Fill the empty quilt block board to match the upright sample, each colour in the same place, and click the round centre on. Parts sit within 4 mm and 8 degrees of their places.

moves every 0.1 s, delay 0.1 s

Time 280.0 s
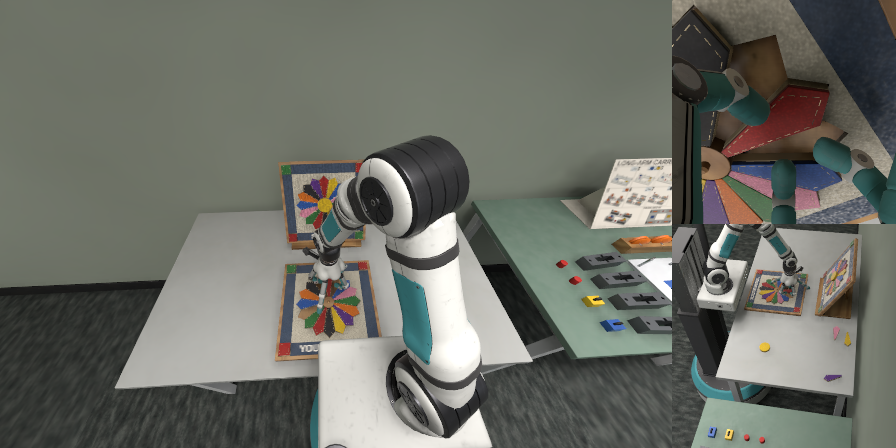C549 R495691345500600496600500504040t500472633i612464630m517523633r483523632l388464629e524542299

R543483498
R554489501
R560496505501500500500
R562499511
R561500515501498499500
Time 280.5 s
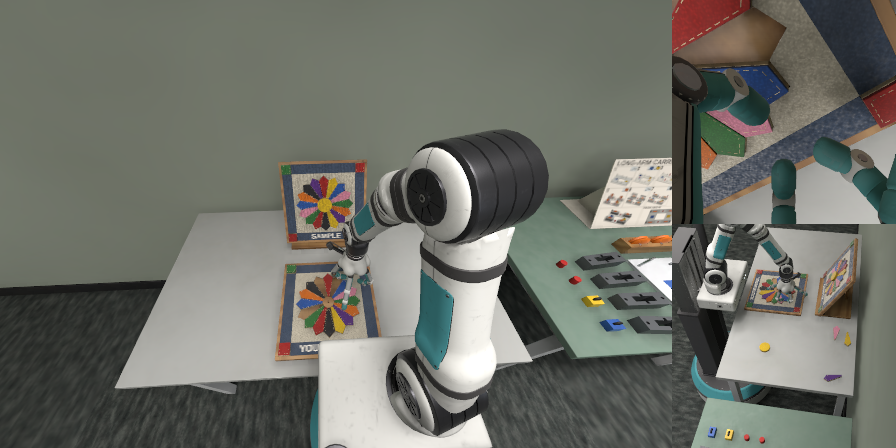C549 R517685347499600497600501504040t500472633i612464629m517523633r483523632l388464629e534538295

R560500521501497499500
R558500525501496499500
R556499529500495499500
R555500532500494499500
R553500535501494499500
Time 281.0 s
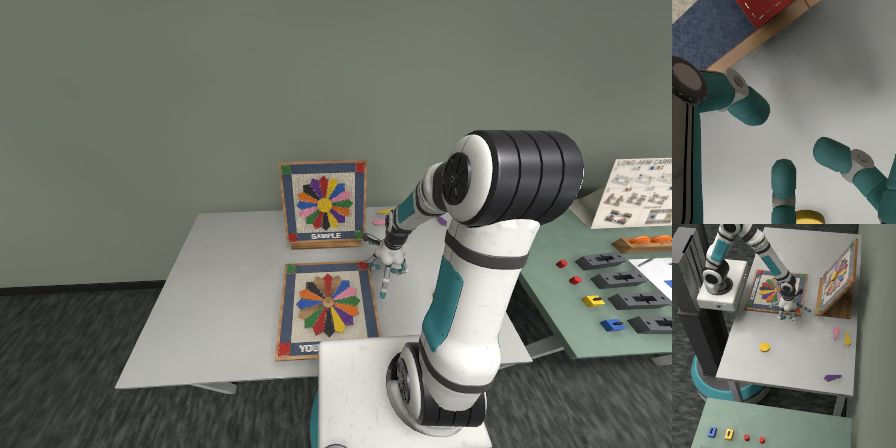C549 R547685358499600497600501509040t500472633i612464629m517523633r483523632l388464629e545540301

R552500538501494499500
R550499540501493499500
R548499542501493499500
R547499543501493499500
R546500544501492500500
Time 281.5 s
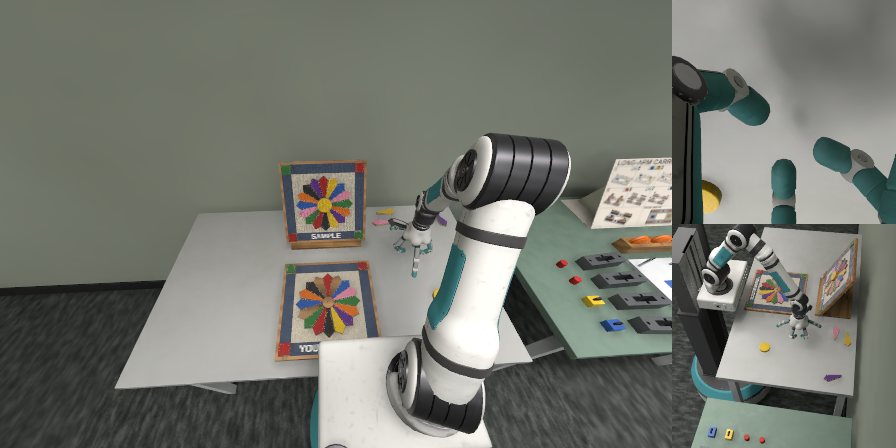C549 R576685381500600498597501522040t500472633i612464629m517523633r483523632l388464629e559551315

R545500544501492500500
R544499545501492499500
R544499545501492499500
R543499545501492500500
R541500542502493500500
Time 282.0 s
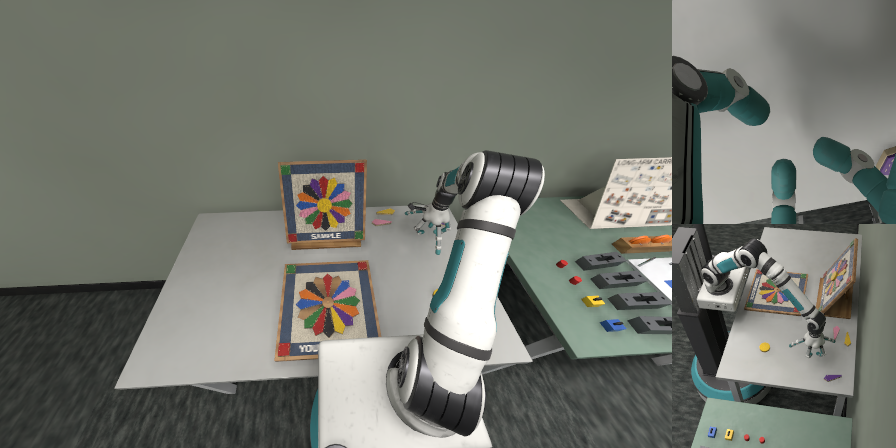C549 R600686406500600498593501537040t500472633i612464629m517523633r483523632l388464629e570568329

R539501540502493499500
R536503536501494499500
R531506532501495500500
R525507526501496500500
R519506518501497499500
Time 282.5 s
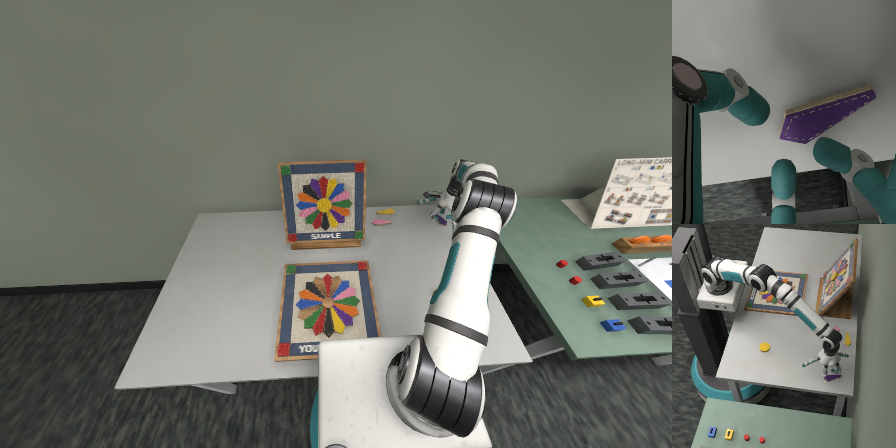C549 R617687424499600499589501546040t500472633i612464629m517523633r483523632l388464629e578589337

R512504510502498499500
R504502504
hold
R499499500
hold
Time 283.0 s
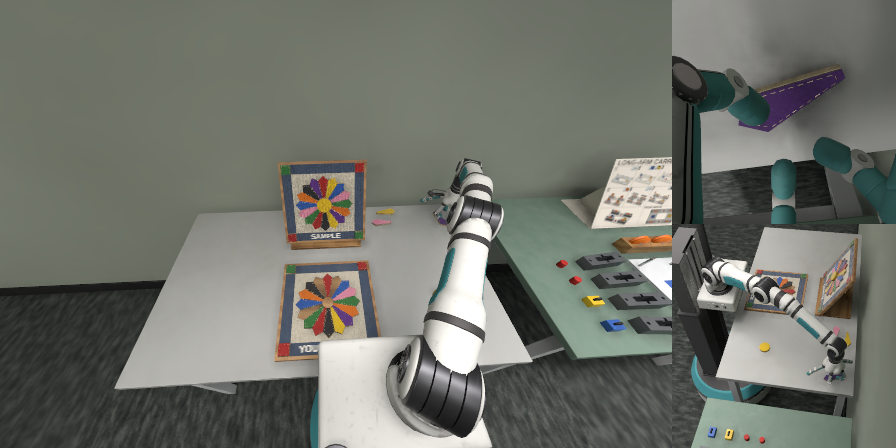C549 R623690429500600500587500549040t500472633i612464629m517523633r483523632l388464629e581601340

hold
hold
hold
R498498499
hold
hold
